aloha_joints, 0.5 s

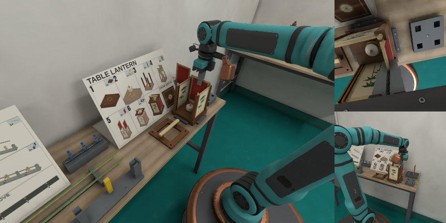R joints 11 -15 115 0 79 161, 492 -80 946, 0 0 -100, 14 -99 0, 3. Base. Camera 82 524 1372, 54 -53 -66, -66 -75 6
[0.184, -0.261, 2.016, -0.001, 1.386, 2.815, 0.02, 0.000, 0.000, 0.000]

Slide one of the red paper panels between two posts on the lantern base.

[0.183, -0.257, 2.044, -0.001, 1.354, 2.817, 0.00, 0.000, 0.000, 0.000]
